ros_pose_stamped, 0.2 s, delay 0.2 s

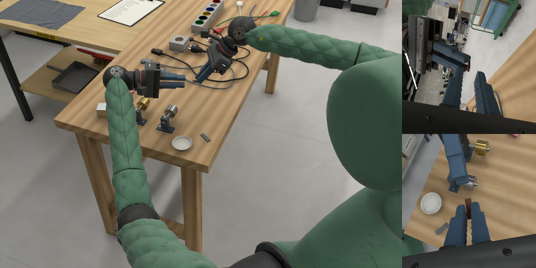R 910 -88 175, 16 60 -78, 96 -26 0, 8. L 923 -27 170, -26 -96 -14, 4 14 -99, 18. Camera -65 320 951, 66 -28 -70, -39 -92 0
right_pose: {position: {x: 0.9101, y: -0.0882, z: 0.1746}, orientation: {x: -0.750, y: -0.572, z: -0.263, w: 0.202}}
right_gripper: {position: 0.0082}
left_pose: {position: {x: 0.9232, y: -0.0273, z: 0.1702}, orientation: {x: -0.098, y: -0.750, z: 0.649, w: 0.085}}
left_gripper: {position: 0.0180}

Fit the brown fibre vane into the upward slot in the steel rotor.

right_pose: {position: {x: 0.9103, y: -0.0831, z: 0.1752}, orientation: {x: -0.750, y: -0.572, z: -0.263, w: 0.202}}
right_gripper: {position: 0.0055}
left_pose: {position: {x: 0.9213, y: -0.0409, z: 0.1678}, orientation: {x: -0.098, y: -0.750, z: 0.648, w: 0.085}}
